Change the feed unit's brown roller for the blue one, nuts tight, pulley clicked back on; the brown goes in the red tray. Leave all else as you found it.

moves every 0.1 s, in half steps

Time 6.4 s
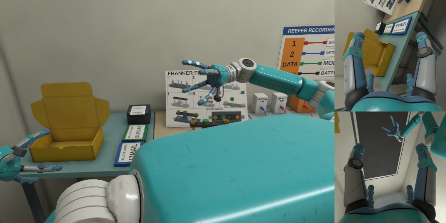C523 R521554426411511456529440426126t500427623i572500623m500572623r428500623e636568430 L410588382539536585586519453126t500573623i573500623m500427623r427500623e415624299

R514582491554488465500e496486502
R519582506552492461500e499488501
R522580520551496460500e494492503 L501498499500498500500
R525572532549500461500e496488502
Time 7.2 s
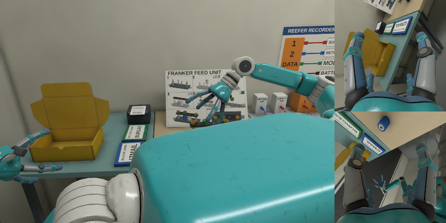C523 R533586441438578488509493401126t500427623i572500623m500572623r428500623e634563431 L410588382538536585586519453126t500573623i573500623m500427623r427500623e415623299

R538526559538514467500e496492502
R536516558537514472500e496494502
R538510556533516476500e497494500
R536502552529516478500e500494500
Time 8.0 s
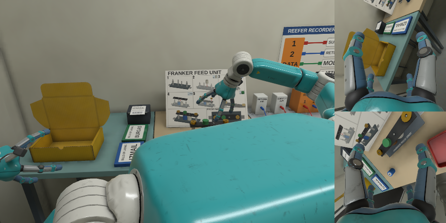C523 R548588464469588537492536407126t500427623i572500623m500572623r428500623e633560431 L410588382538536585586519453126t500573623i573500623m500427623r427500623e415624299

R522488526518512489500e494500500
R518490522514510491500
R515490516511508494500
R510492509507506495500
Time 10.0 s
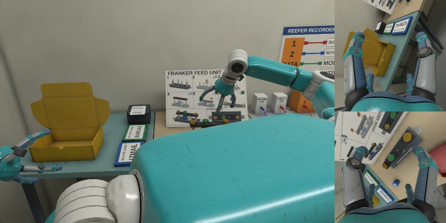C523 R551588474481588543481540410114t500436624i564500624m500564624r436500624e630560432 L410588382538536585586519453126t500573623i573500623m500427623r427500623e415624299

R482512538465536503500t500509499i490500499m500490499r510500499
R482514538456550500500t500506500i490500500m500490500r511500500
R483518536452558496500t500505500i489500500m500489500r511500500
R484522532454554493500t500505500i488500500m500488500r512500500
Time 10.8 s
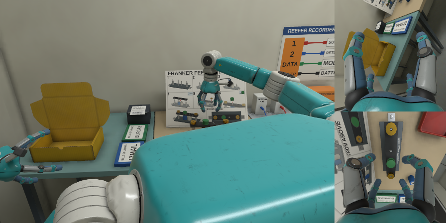C523 R546598485501600500431500428073t500453623i539500623m500539623r461500623e598560437 L410588382538536585586519453126t500573623i573500623m500427623r427500623e415624299

R501504501t500509500i488500500m500488500r512500500
Rt500511500i495500500m500495500r506500500
Rt500512500i495500500m500495500r505500500
Ri499500500m500499500r501500500
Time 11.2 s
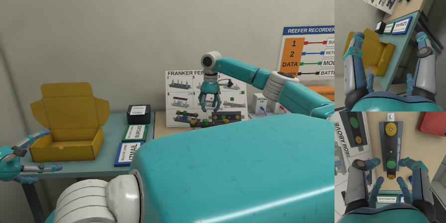C523 R546599486500600500431500428052t500466623i531500623m500531623r470500623e598560437 L410588382538536585586519453126t500573623i573500623m500427623r427500623e415624299

Rt500508498i484500495m500484495r516500495
Rt500504500i498500500m500498500r501500500
R494508497t500509497i487500496m500487496r513500496
R486526495500498500500t500501501i506500502m500506502r494500502
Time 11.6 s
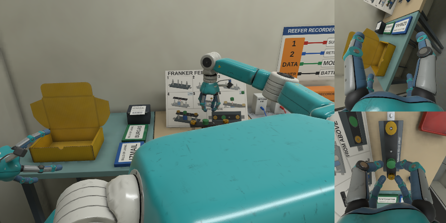C523 R545600485500600500431500428034t500474622i522500621m500522621r478500621e597560438 L410588382538536585586519453126t500573623i573500623m500427623r427500623e415624299

R483546495499498499500
R487558496499498499500
R493556496500498500500
R497540497
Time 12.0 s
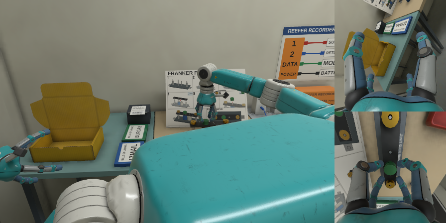C523 R542612485501600499432500427043t500472623i528500623m500528623r472500623e596566438 L410588382538536585586519453126t500573623i573500623m500427623r427500623e415624299

R499520499
R501506499
hold
R501496499
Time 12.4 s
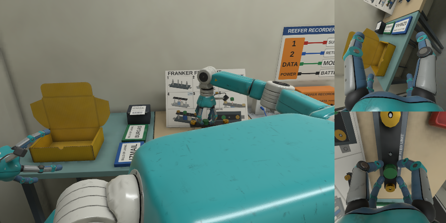C523 R542614485501600499432500427043t500472623i529500623m500529623r472500623e596568438 L410588382538536585586519453126t500573623i573500623m500427623r427500623e415624299

Rt500509500i491500500m500491500r509500500
Rt500512500i488500500m500488500r512500500
Rt500512500i487500500m500487500r513500500
Rt500505498i493500497m500493497r507500497
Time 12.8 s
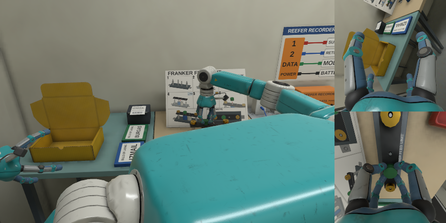C523 R542614485501600499432500427027t500480624i520500624m500520624r480500624e596568438 L410588382538536585586519453126t500573623i573500623m500427623r427500623e415624299

Rt500512493i483500490m500483490r518500490
Rt500521486i471500480m500471480r529500480
Rt500525484i467500476m500467476r534500475
Rt500524484i467500476m500466476
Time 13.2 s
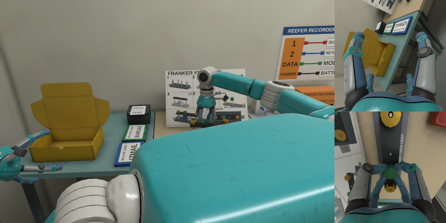C523 R542615485501600499432500427023t500482622i519500622m500519622r482500622e596568438 L410588382538536585586519453126t500573623i573500623m500427623r427500623e415624299

Ri467500476m500466475
hold
hold
R500486497
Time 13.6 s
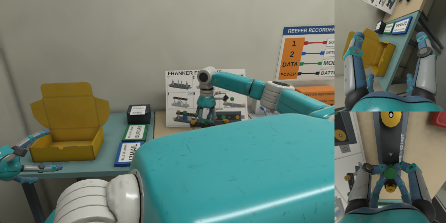C523 R542615485501600499432500427023t500483622i519500622m500519622r482500622e596568438 L410588383538536585586519453126t500573623i573500623m500427623r427500623e415624299

R500476497
R500472497
R500476497
R503474497
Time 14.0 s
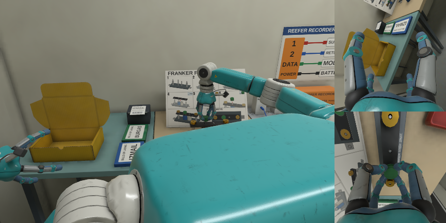C523 R542609485501600499432500427023t500483621i519500622m500519622r483500622e596566438 L410588382538536585586519453126t500573623i573500623m500427623r427500623e415624299

R505472491
R511474467
R520478440
R527492430e568498500
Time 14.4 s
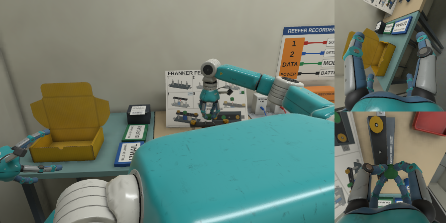C523 R545605476501600500432500427023t500483621i519500622m500519622r483500622e603565438 L410588382538536585586519453126t500573623i573500623m500427623r427500623e415624299

R525508431e564500496
R520528443
R517548455
R513570468
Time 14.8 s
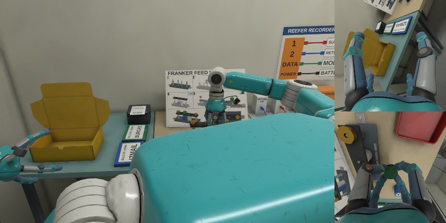C523 R549613464501600500432500427023t500483621i519500622m500519622r483500622e614567437 L410588382538536585586519453126t500573623i573500623m500427623r427500623e415624299

R508580480
R505578488
R501566496t500522486i466501475m501465474r532501477
R501544499
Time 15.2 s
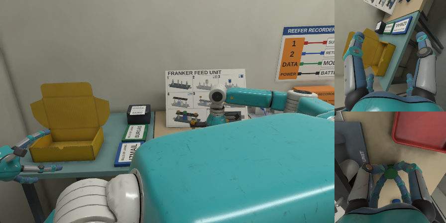C523 R550628462501600499432500427023t500483621i519500622m500519622r483500622e617576436 L410588382538536585586519453126t500573623i573500623m500427623r427500623e415624299

R501522499
R501508499
hold
hold
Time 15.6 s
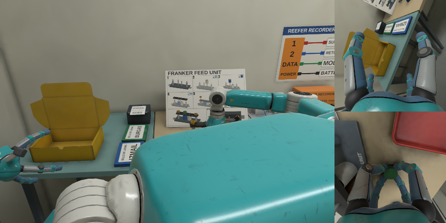C523 R550630462500600499432500427023t500483622i519500622m500519622r482500622e617577435 L410588382538536585586519453126t500573623i573500623m500427623r427500623e415624299

R500500500t500517490i473501483m501472483r526501484
Rt500506497i490500496m500489496r510500496
R500498500t500499500i501500500m500501500r499500500
Rt500498500i502500500m500502500r498500500
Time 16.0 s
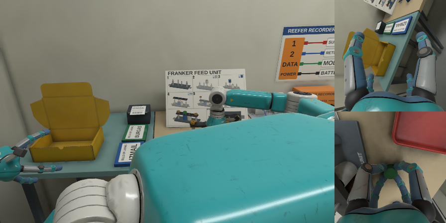C523 R550630462500600499432500427027t500481622i520500622m500521623r480500622e617577435 L410588382538536585586519453126t500573623i573500623m500427623r427500623e415624299

Rt500497500i502500500m500503500r497500500
Rt500497500i503500500m500503500r497500500
Rt500493500i507500500m500507500r492500500
Rt500493501r493500501
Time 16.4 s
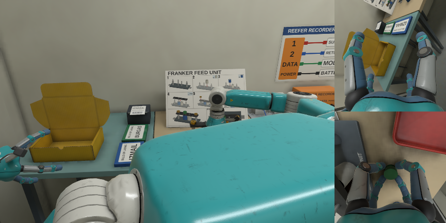C523 R550631462501600499432500427036t500476622i525500622m500525623r476500622e617577435 L410588382538536585586519453126t500573623i573500623m500427623r427500623e415624299

R500486497i505500501
R500466497m500502501
R501444501504506501500t500501500i498500500m500498500r503500499
R504426504513518507500t500510496i485500494m500485495r515500494
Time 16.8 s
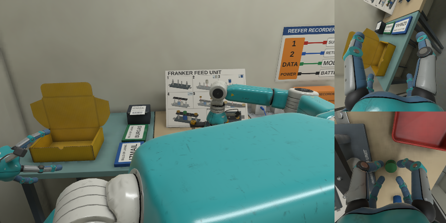C523 R550622463500600502429501429041t500473623i527500623m500528623r474500623e617574436 L410588382538536585586519453126t500573623i573500623m500427623r427500623e415624299

R510422509520538510500t500502499i497500499m500497499r503500499
R519432520526564519500t500510496i485500494m500485494r514500494
R527448536522582523500t500497502i505500503m500505502r494500503
R536464547508588521500t500502500i496500499m500495499r504500499
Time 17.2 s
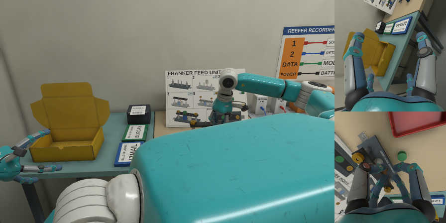C523 R555610469492598520404498472026t500479621i519500620m500519620r482500620e625568434 L410588382538536585586519453126t500573623i573500623m500427623r427500623e415624299

R541478556492590514500t500495503i508500504m500508504r492500504
R545490566475590507500r494500502
R542496566469578501500
R533498550472556496500
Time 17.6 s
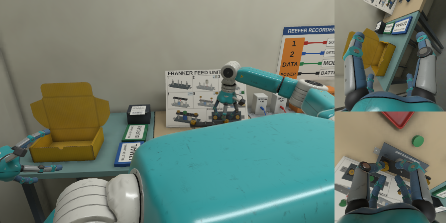C523 R564608483498600505406496534035t500476623i524500623m500524623r476500623e622567435 L410588382538536585586519453126t500573623i573500623m500427623r427500623e415624299

R522498529481532494500
R509496511493514496500i501500500
R501498501499502499500
R501498499
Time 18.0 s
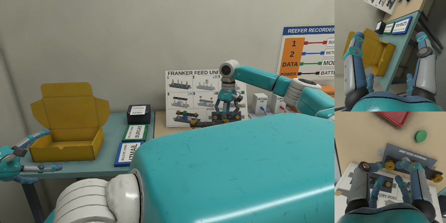C523 R566608485501600499410501543036t500475623i525500623m500525623r475500623e617566436 L410588382538536585586519453126t500573623i573500623m500427623r427500623e415624299

hold
R501504499
R500522500
R500532500
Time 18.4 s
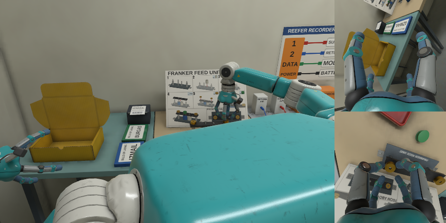C523 R566611485501600499409501542036t500475623i525500623m500525623r475500623e617567436 L410588382538536585586519453126t500573623i573500623m500427623r427500623e415624299

R501528499
R501518499t500507500i492500500m500495500r507500500
R501506499500498500500t500510500i490500500r510500500
R501500499500496500500t500505500i495500500m500495500r510500500
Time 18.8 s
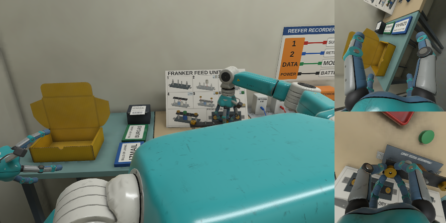C523 R566615485501600499409501542026t500482623i519500624m500521623r481500623e617570436 L410588382538536585586519453126t500573623i573500623m500427623r427500623e415624299

R500498497500494500500t500505500i494500500m500494500r505500500
R500498500500474500500t500500499i499500499m500495500r503500500
R500498500500434500500t500503499i495500498m500497499r504500499
R500496500500402500500t500508496i488500494m500490495r512500494
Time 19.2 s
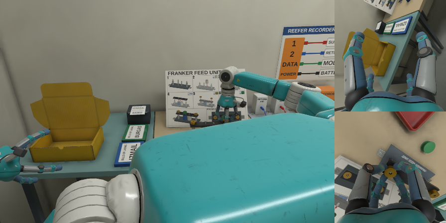C523 R566615485501600499400501509022t500482623i519500624m500518623r483500624e617569436 L410588382538536585586519453126t500573623i573500623m500427623r427500623e415624299

R501496499500390500500t500512494i483500491m500486492r516500491
R501496499500390500500t500511495i483500492
R501496499500390500500r515500492
R501494499500390500500
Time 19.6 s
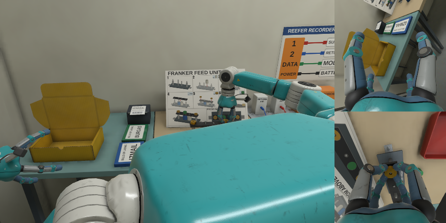C523 R566615485501600499426500433020t500484623i517500623m500517622r484500623e618568436 L410588382538536585586519453126t500573623i573500623m500427623r427500623e415624299

R501494499500388500500
R501496499500388500500i483500492r516500492
R501496499500390500500t500512494i481500490m500484492r518500490
R503494500500390500500t500513493i479500489m500482490r520500489
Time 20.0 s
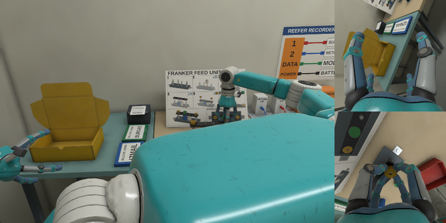C523 R566615485500600499500499400020t500484623i517500623m500517622r484500623e618568436 L410588382538536585586519453126t500573623i573500623m500427623r427500623e415624299

R501494501500388500500t500514493i479500488m500481490r521500488
R501496501500388500500
R501494501500390500500
R501494501500390500500
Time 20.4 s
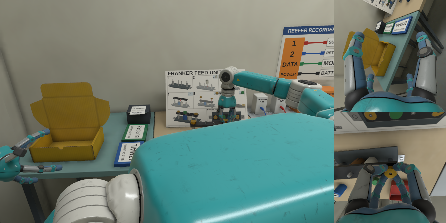C523 R566615485500600499574499433019t500484623i517500623m500517622r484500623e618567436 L410588382538536585586519453126t500573623i573500623m500427623r427500623e415624299

R501494501500390500500
R501494501500390500500
R501494501500388500500
R501494501501388501500
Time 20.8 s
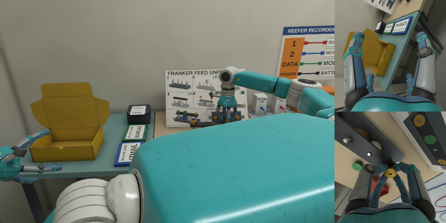C523 R566615485501600499600499509019t500484623i517500623m500517622r484500623e618566436 L410588382538536585586519453126t500573623i573500623m500427623r427500623e415624299

R501494501501390501500
R500494503500390500500
R500494503500390500500
R500494503500388500500
